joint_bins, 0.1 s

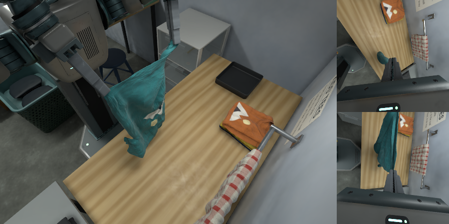R joints 115 38 -69 122 -75 97 1, 490 -112 1265, 36 20 -91, 93 -7 35, 2. L joints 120 48 -75 123 109 -92 -23, 490 169 1266, 36 -21 -91, 90 -19 40, 4. Torso joints 705. Base. Camera 822 -233 1608, -38 43 -82, 75 67 0

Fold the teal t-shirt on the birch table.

128 128 128 129 128 128 129 0 128 129 127 128 129 129 118 12 128 128 128 128
